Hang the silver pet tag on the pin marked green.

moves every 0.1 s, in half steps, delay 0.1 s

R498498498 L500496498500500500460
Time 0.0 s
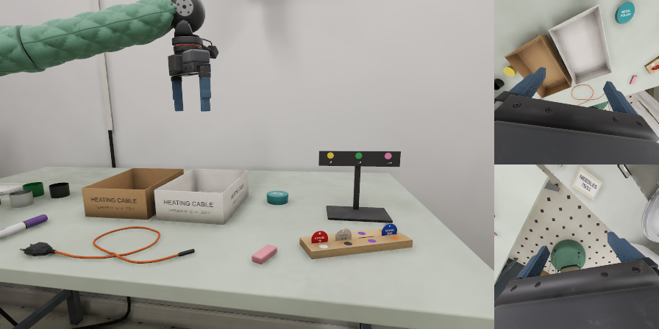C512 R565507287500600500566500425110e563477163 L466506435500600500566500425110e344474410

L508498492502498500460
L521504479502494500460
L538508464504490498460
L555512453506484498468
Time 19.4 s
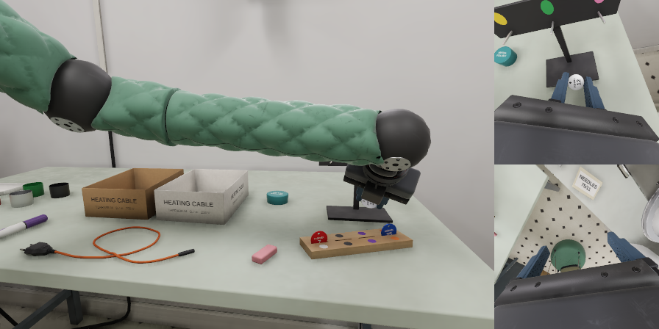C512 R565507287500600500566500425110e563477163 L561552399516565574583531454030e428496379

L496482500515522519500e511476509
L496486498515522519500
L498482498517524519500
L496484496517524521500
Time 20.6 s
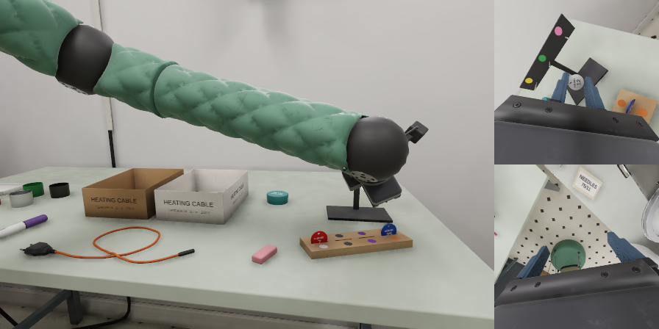C512 R565507287500600500566500425110e563477163 L560543398535545582526580446030e426478392

L496482502515524521500
L494484502517524521500
L494484502517524519500
L494484502515524519500
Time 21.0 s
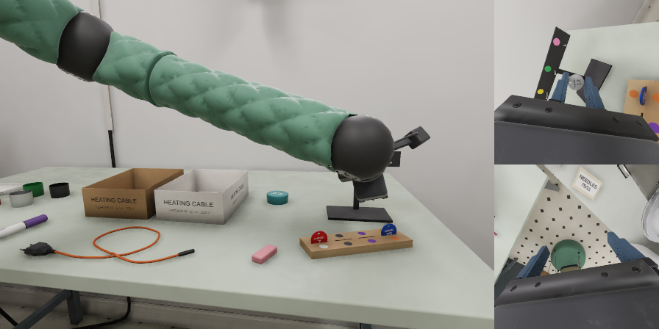C512 R565507287500600500566500425110e563477163 L560540398542541581505588453030e425473395

L494482504517524519500e503466512
L494482506515522517500
L494484508513518515500
L497488510511516515500
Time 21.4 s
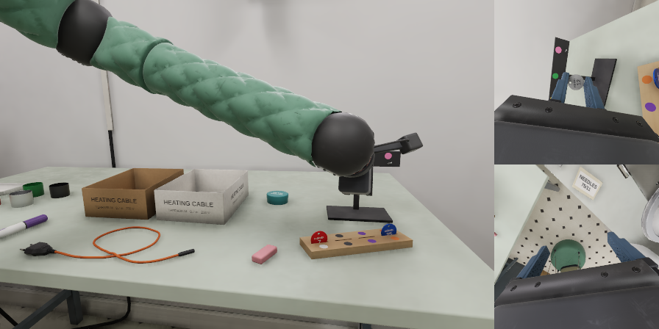C512 R565507287500600500566500425110e563477163 L559537399550538578485592465030e423466399

L497488510511514511500
L497490510508510508500
L497496510504508506500
L498498508502504504500
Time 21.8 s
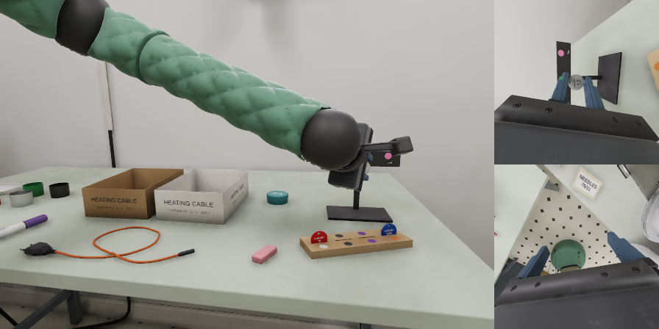C512 R565507287500600500566500425110e563477163 L559535401555536575474593474030e421461402

L498498506
L500496504
L498496502
hold
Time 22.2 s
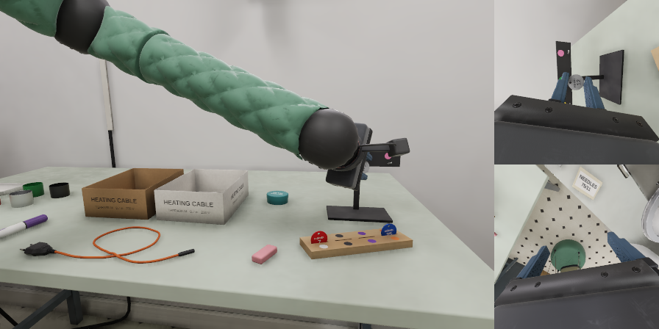C512 R565507287500600500566500425110e563477163 L559536403555537575472593476030e421461402

hold
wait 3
L498498502
L498498504
L500500508
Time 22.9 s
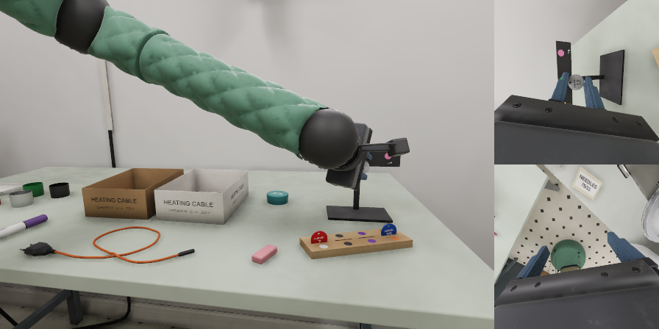C512 R565507287500600500566500425110e563477163 L559536403555537575472593475030e421461402

L500500508
L498500508
L498498508
L499498510
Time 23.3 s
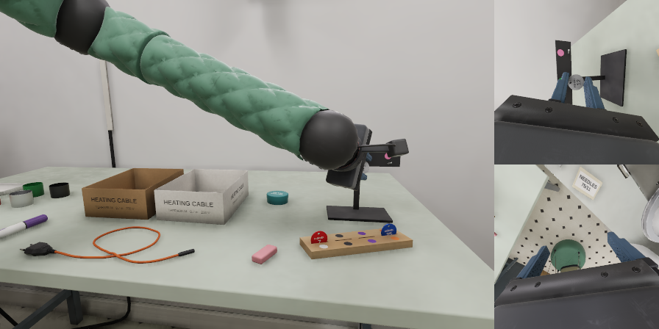C512 R565507287500600500566500425110e563477163 L559536405555537575472593475030e421461402

L498500508
L498500508
L498500508
L501500510e514500493
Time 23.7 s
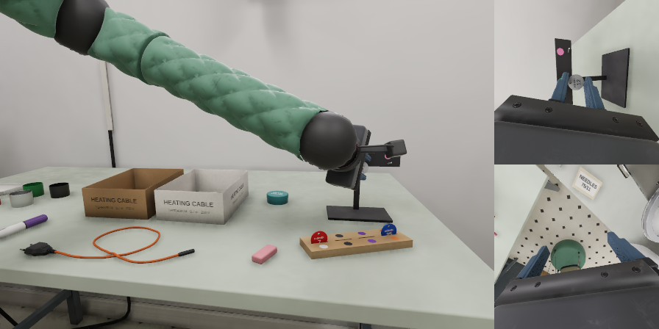C512 R565507287500600500566500425110e563477163 L560537407555537575472593475030e421461402

L501500510
L499498512
L499498510
L498498508
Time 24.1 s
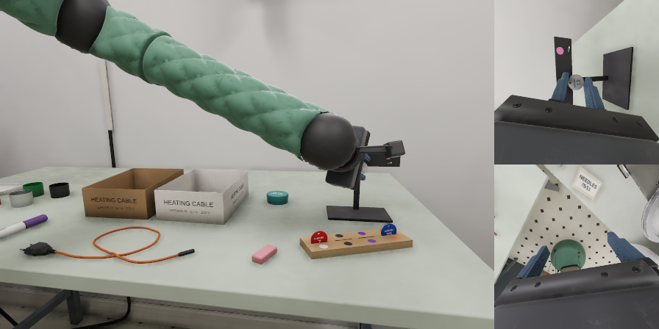C512 R565507287500600500566500425110e563477163 L560538409555537575472593475030e421460402

hold
hold
hold
L498496500500500500517
hold
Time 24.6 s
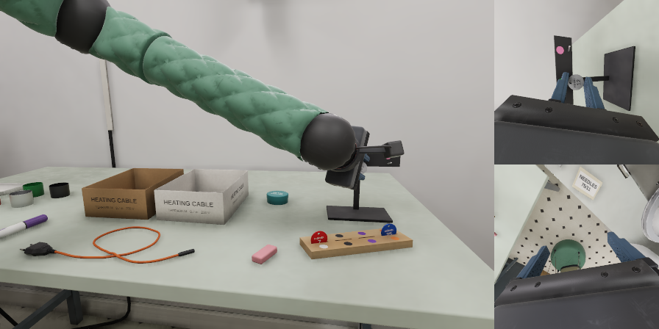C512 R565507287500600500566500425110e563477163 L560538409555537575472593475030e421460402

hold
hold
L496496494
L493492484
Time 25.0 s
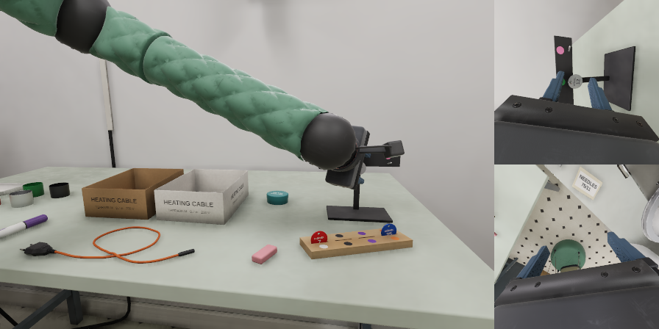C512 R565507287500600500566500425110e563477163 L560538409555537575472593475047e421460402

L490482471
L489468457
L487450443e510486499
L484432433e512476501
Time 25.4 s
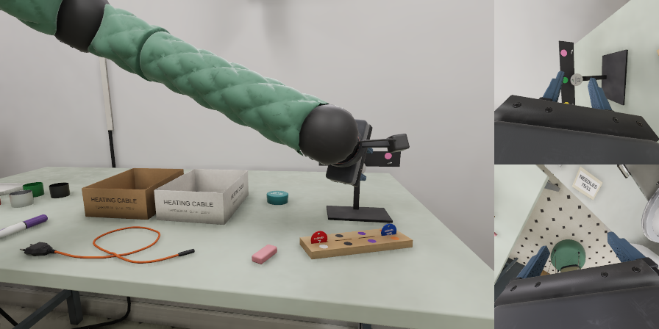C512 R565507287500600500566500425110e563477163 L559531400555537575472593475047e421458403

L484428439e510476501
L487430449e510478501
L490446465e510484499
L495462478e510490497
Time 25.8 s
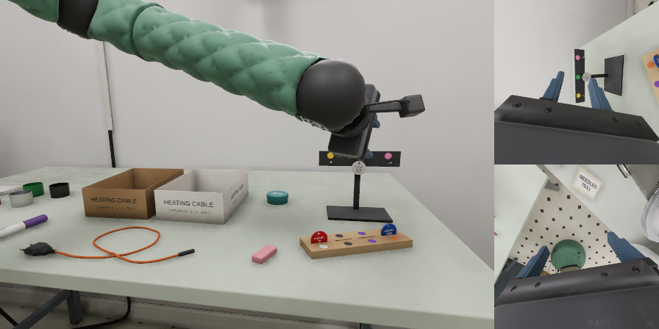C512 R565507287500600500566500425110e563477163 L556518389555537575471593475047e421452404

L495478490
L496490494
hold
L498496500
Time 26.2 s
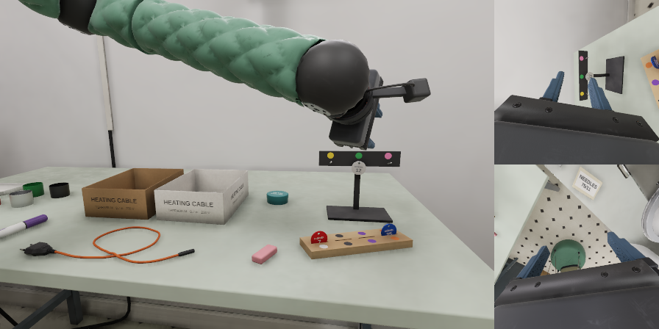C512 R565507287500600500566500425110e563477163 L556515387555537575471593475047e421451405

hold
hold
hold
hold
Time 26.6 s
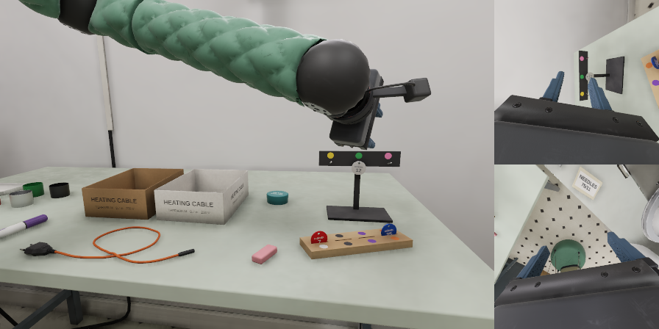C512 R565507287500600500566500425110e563477163 L556515387555537575472593475047e422451405

hold
hold
hold
hold
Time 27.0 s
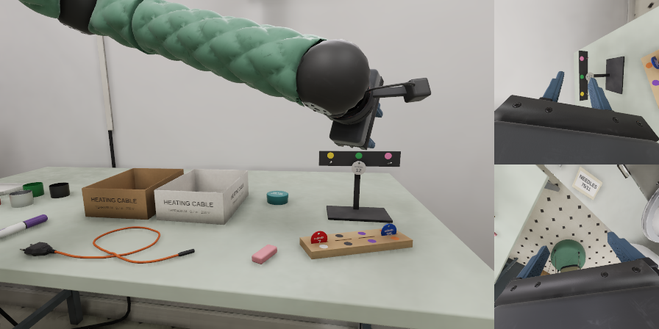C512 R565507287500600500566500425110e563477163 L556515387555537575472593475047e422451405

done
